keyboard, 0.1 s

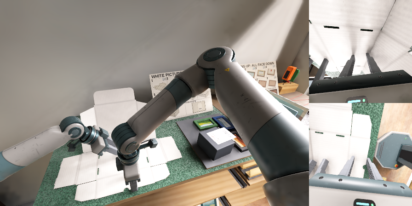R -84 559 311, -2 100 8, 26 8 -96, 48. L -165 555 460, 51 81 30, -50 0 87, 45. Base. Camera 574, 0 53 85, 100 0 0

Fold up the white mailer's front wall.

R> r7 x2
